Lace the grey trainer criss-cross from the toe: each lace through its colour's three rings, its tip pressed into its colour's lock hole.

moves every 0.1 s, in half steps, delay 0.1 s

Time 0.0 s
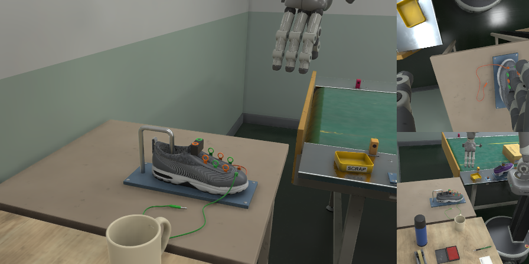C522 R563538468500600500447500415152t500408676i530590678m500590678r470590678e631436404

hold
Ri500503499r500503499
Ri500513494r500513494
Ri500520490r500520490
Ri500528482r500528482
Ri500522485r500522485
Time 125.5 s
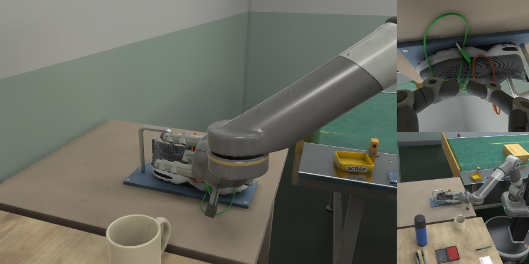C522 R511592425492556582405470512009t500483658i530622659m500515660r470624657e604510381

hold
hold
R498504504t500498500m500502500
R495506511502500499500
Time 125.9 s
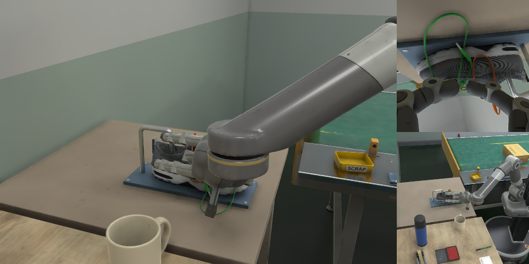C522 R510593425492556582405470512009t500483658i530622659m500515660r470624657e603510381

R493508515
R493510515
R495508513499500498500
R496508512
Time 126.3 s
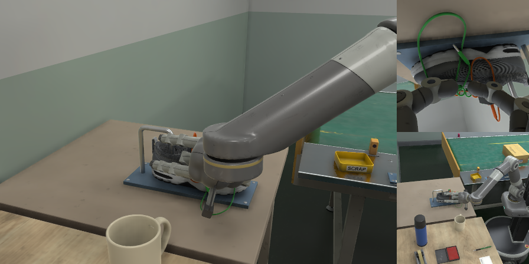C522 R509595428493556582405471512012t500481658i530622659m500517660r470624657e601511382

R500506510
R500504507
R500504507
hold
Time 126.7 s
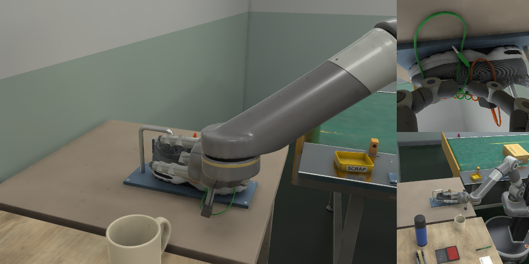C522 R509595429493556582405472512012t500481657i530622659m500517660r470624657e601511382

hold
Rt500503501i500502498m500496500
Rt500504501m500495500
Rt500499501m500495500
Rt500498501i500503497m500495500
Rm500495500
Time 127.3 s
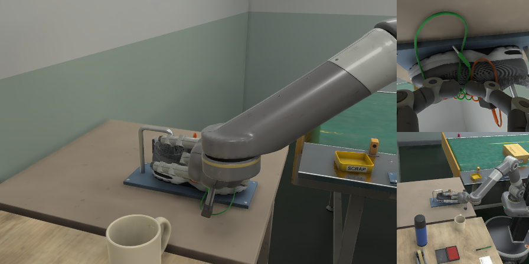C522 R509595429493556582405472512006t500483657i530621660m500512660r470624657e601511382

Rm500495500
Rm500495500
Rm500495500
Rt500500501m500498499
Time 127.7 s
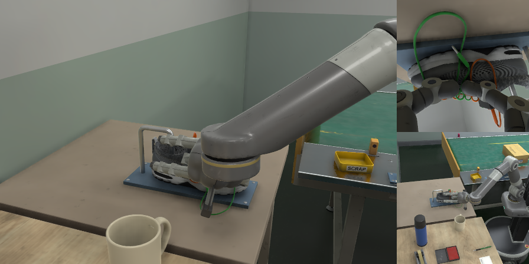C522 R509595429493556582405472512001t500482656i530621660m500507660r470624657e601511382

Rt500503500i500502498m500496497r500497503
Rt500506499i500498502m500493495r500493506
Rt500506498i500494505m500492495
Ri500492506r500492506
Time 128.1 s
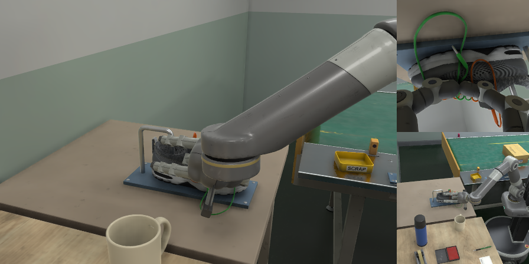C522 R509596429493556582405472512000t500484656i530619662m500503658r470620661e601511382

Rt500505499i500492506r500492506
Ri500493505r500492506
Ri500494504r500492505
Ri500495503m500493496r500492505
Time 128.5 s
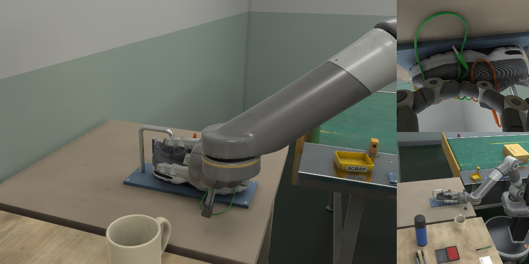C522 R509596429493556582405472512000t500484656i530610669m500503658r470611668e601511382

R498500504r500492505
R496500498t500505498i500496502r500492505
R494498492499500498500i500496502r500493504
R485496486493498497500t500506498i500495502m500492496r500496502
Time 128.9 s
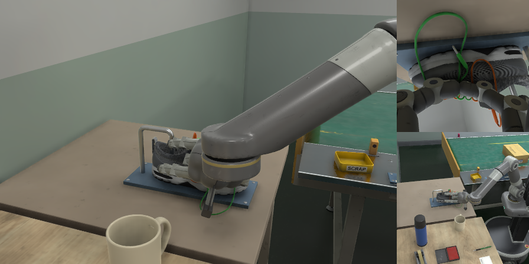C522 R509595429493556582405472512000t500485657i530606671m500503659r470603673e601511382

R476494483488496496500i500495502
R460494484481494494500i500495502r500498500
R448496485473492492500i500494503m500491495r500498501
R438496487467490491500t500506497r500497501
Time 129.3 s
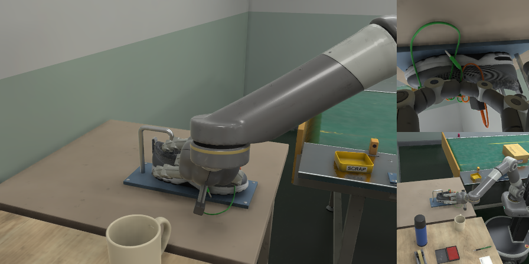C522 R502595425493566575403477511000t500485657i530599674m500503660r470598675e597513384

R434496493463488492500r500497501
R432498496461486493500
R434498500461486493500
R435498504459484494500
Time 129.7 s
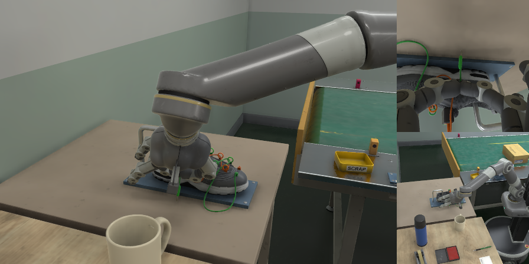C522 R487594422493584554401487508000t500485657i530595676m500503660r470594676e588520391

R437500507461484496500
R447502505464484498500
R462508498467486498500
R481516491470488499500
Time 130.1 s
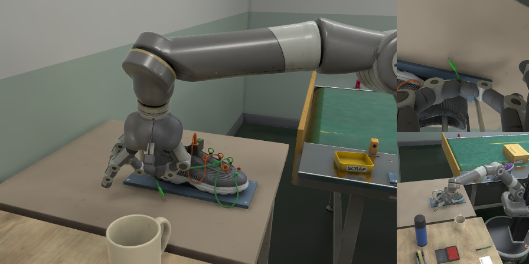C522 R475595422492596528400492499000t500485657i530595676m500503660r470594676e579531399

R499522484473488499500
R518526473478490500500
R532530465484494501500e537472525
R540530463488496501500
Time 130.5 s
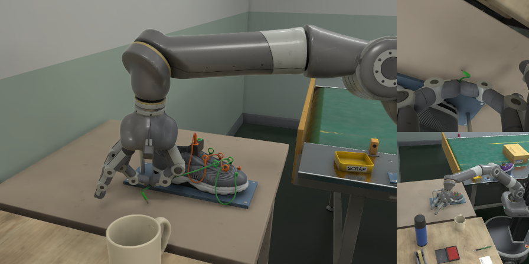C522 R476600417491599509401492493000t500485657i530595676m500503660r470594676e582529405

R541528461490496500500
R538526464490496500500
R533522467493498500500
R527516476494498499500
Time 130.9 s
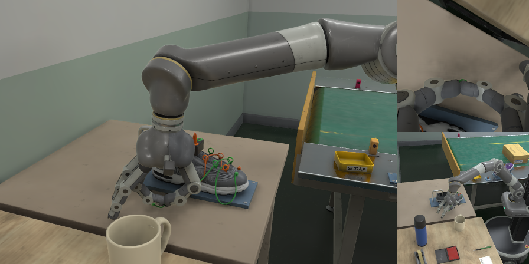C522 R484607409491600502401491490000t500485657i530595677m500503660r470594676e590523407

R520512479
R510506490497500500500
hold
hold
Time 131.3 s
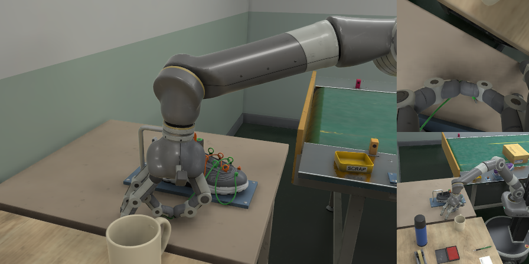C522 R488609405491600499401491490000t500485657i530595677m500503660r470594676e592522407

hold
hold
hold
R500498500t500503498i500508496m500497497r500508496
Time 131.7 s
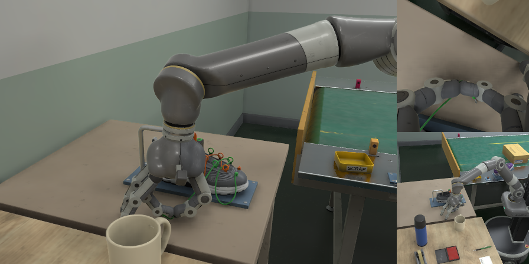C522 R488609405491600499401491490000t500485657i530595677m500503660r470594676e591522407

Rt500498499i500517491m500507499r500517491
R500496500500498500500t500494501i500528482m500514501r500525484
R498492504500494500500m500515501r500517489
R492488510500490500500t500495501i500512491m500510501r500514490
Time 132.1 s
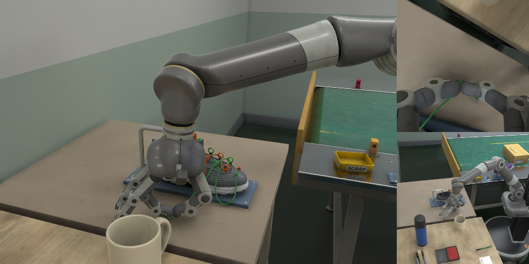C522 R488608405491600499401491489005t500483657i530616665m500512660r470613666e591522407

R487484516500484500500i500505495r500508494
R483480521500476500500r500506495
R481478525500472500500
R481480528500472500500
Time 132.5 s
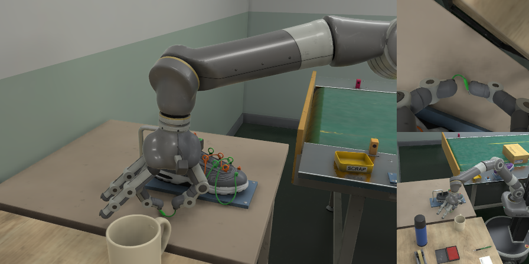C522 R485604409491600498404491474016t500479658i530623658m500519660r470624658e589525409

R483484524500474500500i500501499
R487486519500480500500
R491492511500488500500
hold
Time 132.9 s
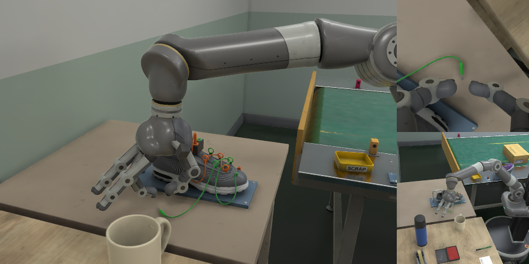C522 R481601414492600496410491458016t500479658i530624657m500519660r470625657e585528411

hold
hold
hold
hold
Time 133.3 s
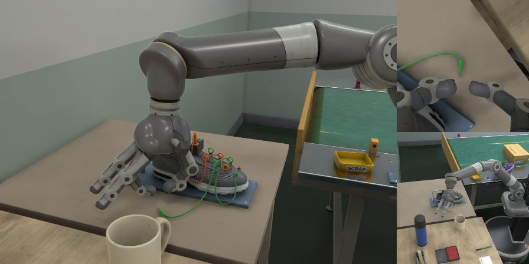C522 R481601414492600496410491457016t500479658i530624657m500519660r470625657e585528411

hold
hold
hold
R502502499t500501500m500499500
R506512491500496500500r500499501
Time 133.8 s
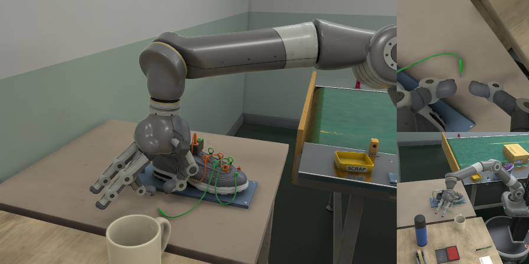C522 R481601414492600496410491457016t500479658i530624657m500519660r470625657e586528411

R509524484498492501500t500503499i500497503m500495498r500497503
R512532482498490501500t500501500i500500501m500499500r500499500
R512536482501488502500t500503499i500498502m500496498r500498502
R507530485501492502500t500502500i500501499m500499501r500501499
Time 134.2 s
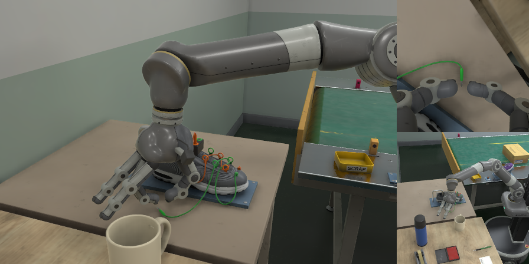C522 R483607411492600495413490452012t500481658i530624658m500516659r470623659e588527412

R503522490498496501500t500501500m500498500r500502498
R502516499t500503498i500496504m500495498r500499500
R503512500t500501500i500501499m500499500r500502498
Rt500503499i500497503m500496499r500502498
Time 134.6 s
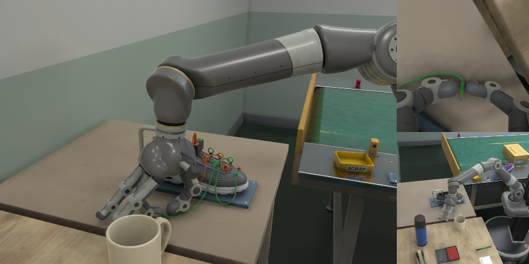C522 R484611409491599494415490449006t500483657i530623659m500513658r470619662e588527412

Rt500500502i500502498m500502502r500503497
Ri500504496r500505496
Ri500504496r500503497
Ri500504496r500506494
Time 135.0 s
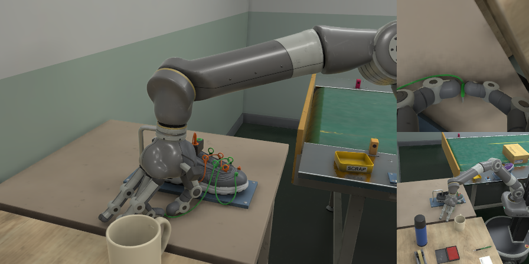C522 R484611409491599494415490449006t500484657i530622660m500513660r470619662e588527412

R498500501i500503497m500501500
R498498501t500498502r500503497
R498500501
R500504503i500503497r500503497
Rr500503497
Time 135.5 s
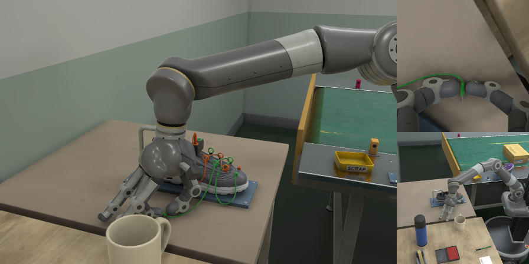C522 R484611409491599494415490449007t500483658i530620661m500514660r470617663e588527412

hold
Ri500503497r500505496
hold
Rt500503501i500506495m500496500r500509492
Rt500505500m500495500
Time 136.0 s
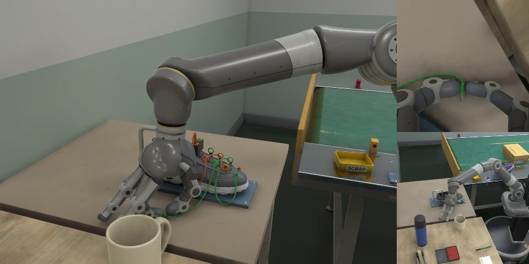C522 R484611409491599495415490449007t500484658i530619662m500514660r470621661e588527412

Rm500495500r500504496
Rt500504500m500495500
Rt500504500
Rt500502499i500500499m500494497r500503497
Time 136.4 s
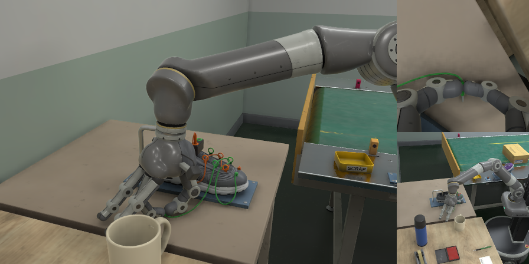C522 R484611410491599495415490449000t500488658i530624658m500510661r470620661e588527412

Rt500508494i500497503m500484489r500501499
Rt500514489i500494505m500475481r500497502
Rt500516488i500492506m500474480r500494505
R500500500t500517488i500491507m500472480r500493505
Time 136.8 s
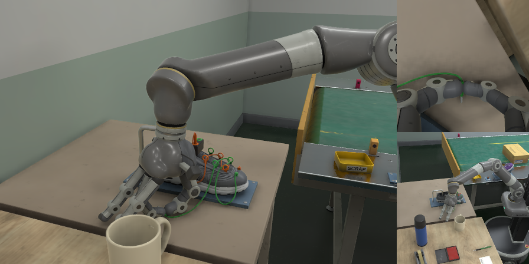C522 R484611410491599495415490449000t500488658i530617663m500509660r470614666e588527412

R506488501500502503500i500492506r500495503
R512472504498506504500i500492505r500496502
R524452510497512507500i500494504r500494504
R534440513495516511500i500495503r500492505
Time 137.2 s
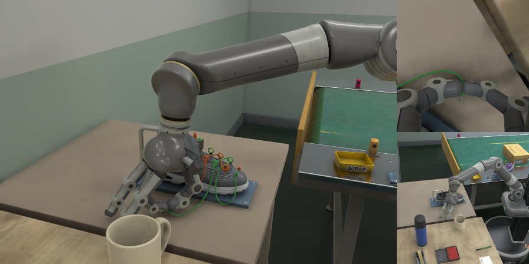C522 R486606411488599494413487453000t500488658i530608670m500509660r470608669e593523412

R547430518493520517500i500494503r500492505e586444501
R555428520489524520500i500495503r500496502
R562436523488526521500i500496502r500498501
R562448523486528522500i500495502r500499500
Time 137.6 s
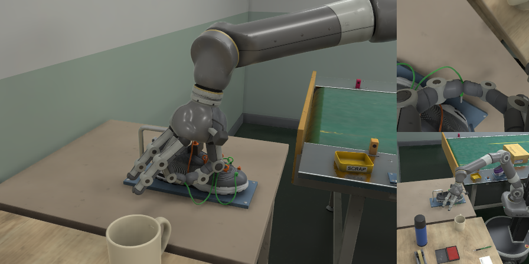C522 R498591415472596491409471470000t500488658i530602673m500509660r470601674e614510409

R560464524483530524500i500497501r500498501
R558476523480530524500t500518487i500496501r500498501
R548484523478530525500i500496502r500497501
R536488524478530525500
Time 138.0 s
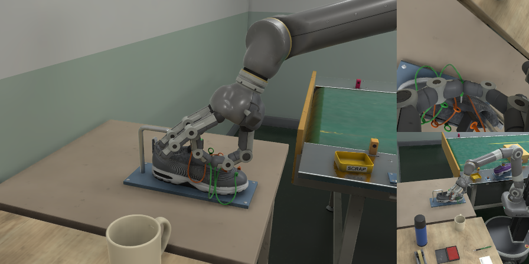C522 R509585420452587487413451497000t500488658i530597675m500509660r470599675e633502397

R520492522476528524500
R508492521473526524500r500497501
R496492522472526522500
R492492523472524522500
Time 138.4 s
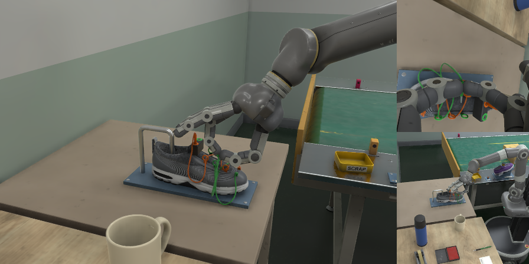C522 R511582425434574484425439525000t500488658i530595676m500509660r470596676e639500391

R489498522473520521500
R489502527478516518500
R489506527486510512500
R491510526493506507500
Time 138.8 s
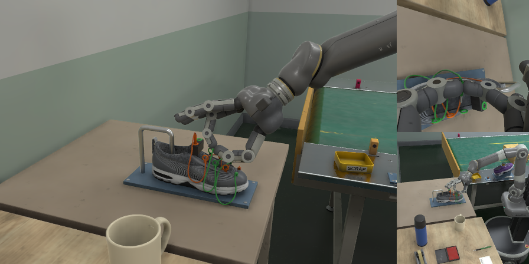C522 R509582431424562481437435543000t500488658i530595676m500509660r470595676e638500395

R493512522495504503500
R494510516
R497504510
R500500503
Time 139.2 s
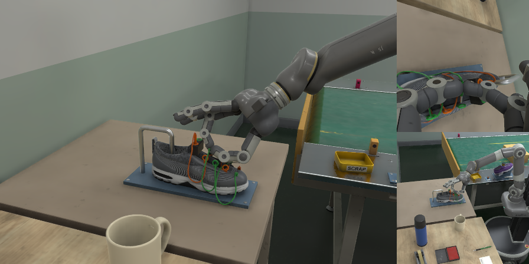C522 R508584434422560481439436546000t500488658i530595676m500509660r470595676e637501399

hold
hold
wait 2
R500502503
R499506508
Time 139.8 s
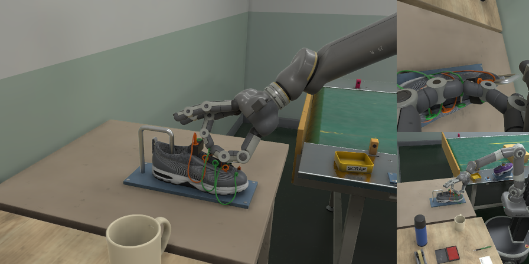C522 R508584434422560481439435546000t500488658i530595676m500509660r470595676e637501399

R498508511
R499508513
R502508513500502500500
R503506515500504500500
